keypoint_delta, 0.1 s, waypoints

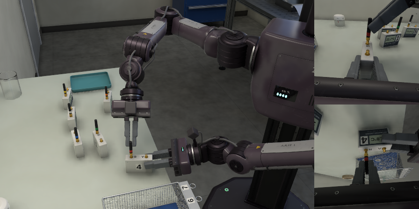R -70 590 677, 0 73 -69, 100 0 1, 7. L -19 653 666, -98 21 -1, -1 0 100, 25. Camera 692, 1 56 83, 100 -1 0

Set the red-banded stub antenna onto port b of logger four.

R500502500507500501494500501 L500499501500502475500502521
